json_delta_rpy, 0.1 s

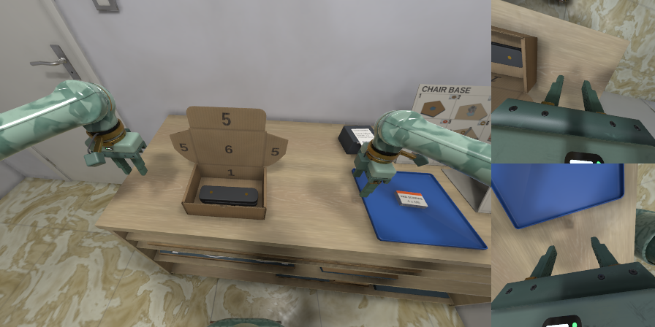R 499 -356 102, -2 -6 -100, -99 14 1, 66. L 497 312 168, 1 0 -100, 7 100 0, 36. Base. Head 0 48. Camera 164 0 564, 67 0 -74, 0 -100 0

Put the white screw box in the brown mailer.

{"right": {"position": {"x": 0.0, "y": -27.7, "z": -3.2}, "rotation": {"roll": 0.7, "pitch": -0.5, "yaw": -0.3}}}
